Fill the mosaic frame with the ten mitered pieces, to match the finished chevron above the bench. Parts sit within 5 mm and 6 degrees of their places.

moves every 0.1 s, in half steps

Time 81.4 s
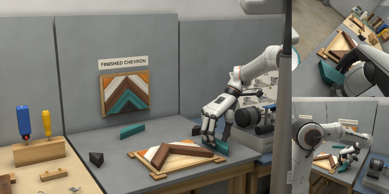C514 R571623550497600498410496457039t521535677i534595679m509596678r486557594l470555584e608530472

Rt500500499i500499499m500495500
Rt500504499i499497499m500500499
Rt501510498i499495499m500499499r500500497l500501498
Rt501513498i499494499m499498499r500500496l501500496
Rm499496499r500500496l501501496
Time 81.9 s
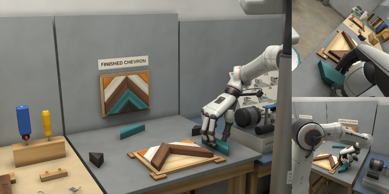C514 R571623550497600498410496457037t521536677i534595678m509596678r486557590l470556581e608530472

R500496500r500500496l501501496
R502480500r500500496l501501496
R500462498500502500500r500501496
R492448494502516500500r500501496l500501497
R484444492502532500500r499501496l500501497
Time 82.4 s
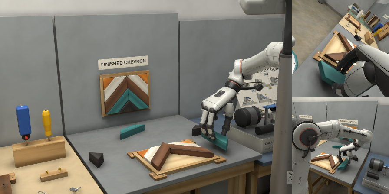C514 R570614550497600499407497465037t521536677i534595678m509595678r486558584l470558576e608529469

R476454490502546500500
R468468491502558500500r499501497l500501497
R464476489504564500500
R464482487504566502500
R464486485506564504500r500502498l500501499
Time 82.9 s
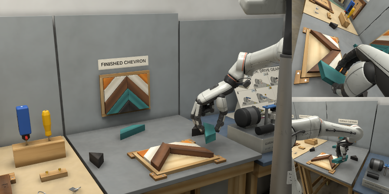C514 R561607548498600500402498521037t521536677i534595678m509595678r486559581l469559573e610526448

R468490485506562504500
R472492484506558504500
R476494482506552502500
R480494482506546502500
R482496482504542504500
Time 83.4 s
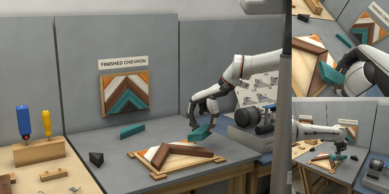C514 R553606544498600504425495566037t521536677i534595678m509595678r486560579l469560572e616528428

R484498482504538504500
R484500482504534502500
R486498482502534502500
R486498482502534502500
R488500480502534502500
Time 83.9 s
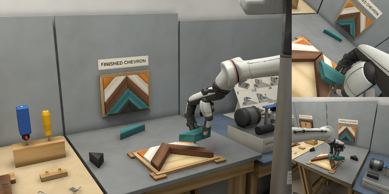C514 R549606539498600507452493587037t521536677i534595678m509595678r486560579l469560572e624530421

R488502478502534504500
R488504476502536504500
R486502476502538504500
R488504474500538504500
R486506470500544504500
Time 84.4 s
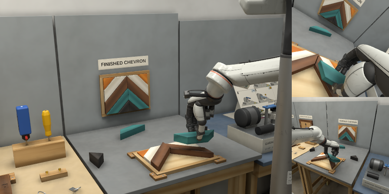C514 R546608532497599510486490598037t521536677i534595678m509595678r486560579l469560572e632531423

R483510466500552504500
R483510464500556504500
R485512466500550504500
R488514474500538504500
R494518484498526502500
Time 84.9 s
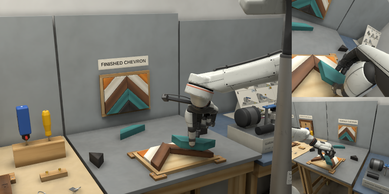C514 R542610524497599514530488595037t521536677i534595678m509595678r486560579l469560572e629528435

R498518490496514500500
hold
R502502498
hold
hold
hold
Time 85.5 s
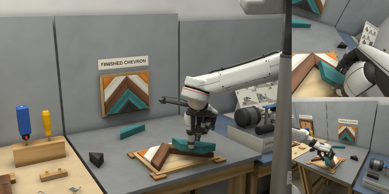C514 R542613523497599512533489594037t521536677i534595678m509595678r486560579l469560572e626528437

R502508502498502500500
R504518502498504500500
R504522502
R502520502
R496514504
